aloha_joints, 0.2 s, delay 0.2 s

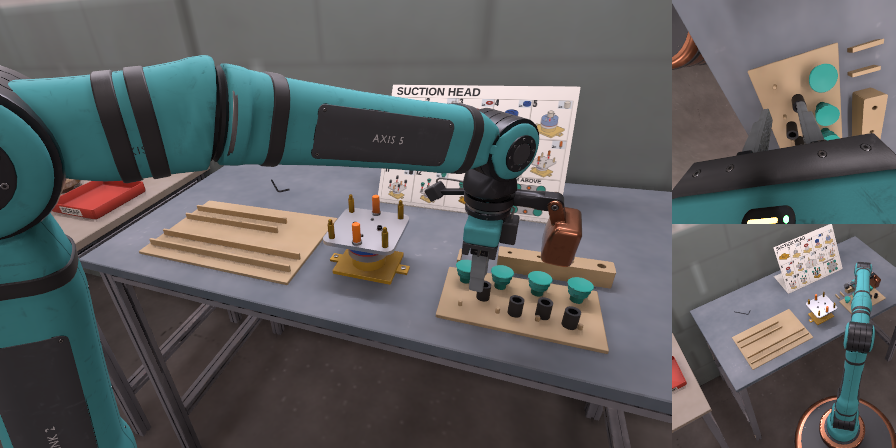R joints 30 4 103 0 73 50, 603 -311 891, 0 0 -100, 98 17 0, 36. Camera 60 -453 1315, 68 53 -51, 58 -81 -8
[0.521, 0.066, 1.795, 0.001, 1.281, 0.874, 0.33]

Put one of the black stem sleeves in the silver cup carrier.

[0.512, 0.098, 1.757, 0.000, 1.281, 0.208, 0.33]
